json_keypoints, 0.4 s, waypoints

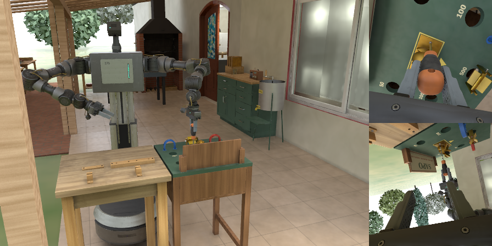R 436 -35 273, 24 88 -42, -96 26 0, 51. L 503 471 183, 0 0 -100, -95 -32 0, 32. Base. Camera 2307 184 747, -95 12 -28, 13 99 -1
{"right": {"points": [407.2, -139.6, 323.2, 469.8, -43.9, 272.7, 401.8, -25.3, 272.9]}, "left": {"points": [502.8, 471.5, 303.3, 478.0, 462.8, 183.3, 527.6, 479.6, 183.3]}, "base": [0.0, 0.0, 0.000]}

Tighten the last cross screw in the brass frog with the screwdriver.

{"right": {"points": [407.2, -139.6, 323.1, 469.7, -43.9, 272.5, 401.7, -25.3, 272.7]}, "left": {"points": [502.7, 471.2, 303.6, 500.5, 461.3, 183.6, 505.3, 481.1, 183.6]}, "base": [-0.1, 0.0, 0.000]}
